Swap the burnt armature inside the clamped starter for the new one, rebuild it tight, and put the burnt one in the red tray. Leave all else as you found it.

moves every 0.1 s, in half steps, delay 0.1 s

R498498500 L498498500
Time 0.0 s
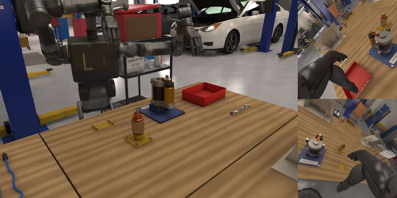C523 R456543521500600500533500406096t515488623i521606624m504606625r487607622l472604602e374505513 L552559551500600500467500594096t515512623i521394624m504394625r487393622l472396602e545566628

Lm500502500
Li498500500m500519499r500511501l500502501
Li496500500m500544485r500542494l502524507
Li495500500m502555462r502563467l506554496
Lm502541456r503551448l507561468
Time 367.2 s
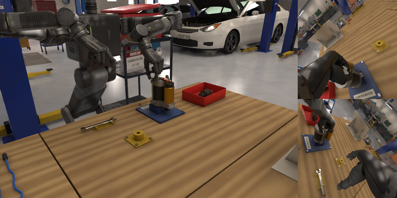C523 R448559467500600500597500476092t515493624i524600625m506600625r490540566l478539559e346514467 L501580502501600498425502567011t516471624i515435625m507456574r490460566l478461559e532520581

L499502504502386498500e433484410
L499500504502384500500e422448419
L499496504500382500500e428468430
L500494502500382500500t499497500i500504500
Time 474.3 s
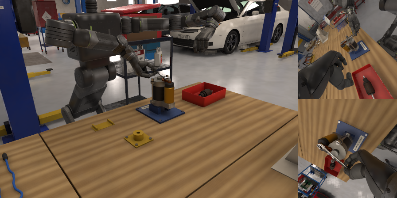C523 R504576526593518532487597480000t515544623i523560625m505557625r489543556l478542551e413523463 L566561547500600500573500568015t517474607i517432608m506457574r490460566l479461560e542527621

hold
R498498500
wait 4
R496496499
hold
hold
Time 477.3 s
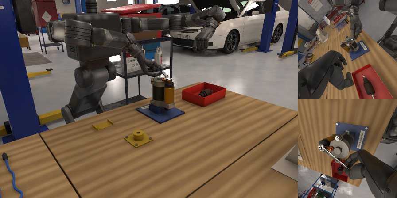C523 R513577527597522506479597484000t515544623i523560625m505557625r489543556l478542551e428524471 L566561547500600500573500568015t517474607i517432608m506457574r490460566l479461560e542527621

R529498509498528500500
R527498506500528500500e546500540
R515498504500518500500
hold
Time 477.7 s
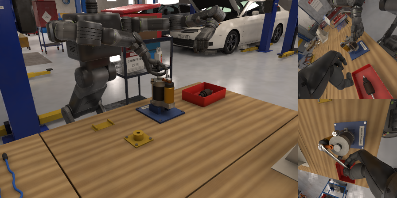C523 R519577528597522488476596488000t515544623i523560625m507557625r489543556l478542551e437525477 L566561548500600500573500568015t517474607i517432608m506457574r490460566l479461560e542527621

hold
hold
R510498500500510500500
R524498502500522500500
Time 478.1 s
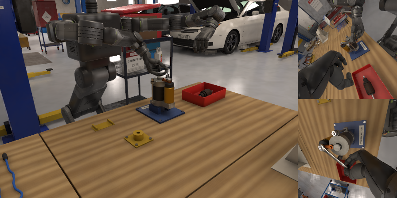C523 R519577528597522486476596488000t515544623i523560625m507557625r489543556l478542551e438525479 L566561547500600500573500568015t517474607i517432608m506457574r490460566l479461560e542527621

R532498503500530500500
R530498501500528500500e536520540
R516498499500518500500e521520524
hold
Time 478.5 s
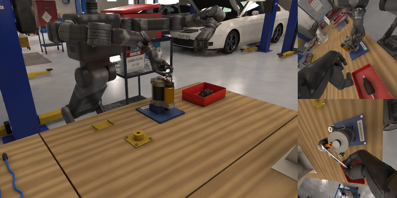C523 R525577527592522468474596493000t515544623i523560625m507557625r489543556l478542551e445527486 L566561548500600500573500568015t517474607i517432608m506457574r490460566l479461560e542527621

hold
hold
R512498498498510500500t499512495e513518518
R525498496498522500500e525538536
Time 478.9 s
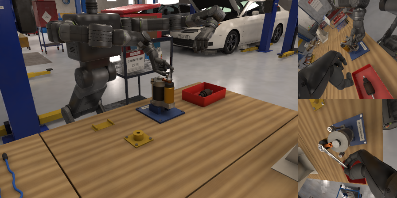C523 R526577527592522467474596494000t515544623i523560625m507557624r489543556l478542551e446528487 L566561547500600500573500568015t517474607i517432608m506457574r490460566l479461560e542527621

R531498495500530500500e529540545
R529498495500528500500e524540542
R517498495500516500500
hold
